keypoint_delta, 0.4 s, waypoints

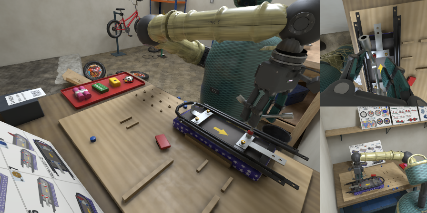R 284 263 365, 0 100 2, -94 1 -35, 53. Camera 415, 3 56 83, 100 -5 0

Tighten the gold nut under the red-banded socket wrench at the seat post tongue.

R500500500463501479535500520
